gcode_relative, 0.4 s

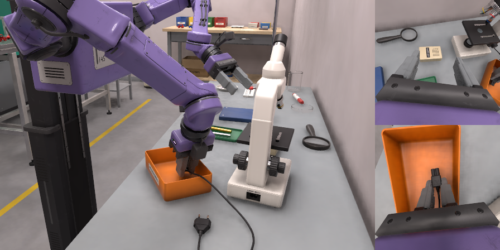R 440 -208 829, -25 24 -94, 69 72 0, 19. L 526 71 984, 75 -33 -57, -41 -91 0, 75. Base. Camera 659 -884 1226, -28 89 -36, 95 30 0

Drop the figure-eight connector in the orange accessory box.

T1 G91 G1 X0.7 Y-1.6 Z-1.2 A0.0 B0.0 C0.0 S33.7
